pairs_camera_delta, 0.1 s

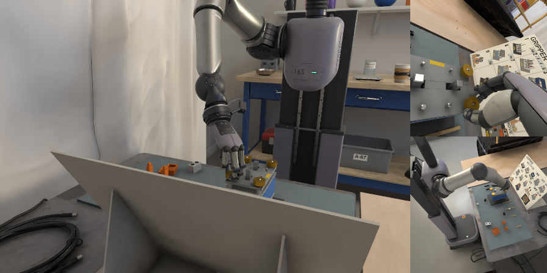R 58 80 650, 1 95 30, 35 28 -89, 18, tips 12 23 104, 20 53 105, 5 54 105, -8 34 50. Base. Camera 1146, 0 -95 -31

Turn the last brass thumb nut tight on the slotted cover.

position x=+0 y=+0 z=+1 rotation rx=+0.5 ry=+30.4 rz=+9.9 grip=-16 thumb thumb_x=+2 thumb_y=+16 thumb_z=-5 index index_x=-1 index_y=-7 index_z=-2 middle middle_x=+0 middle_y=-6 middle_z=-3 ring ring_x=+0 ring_y=+1 ring_z=-2 | base forward=+0 left=+0 turn_left=+0.0
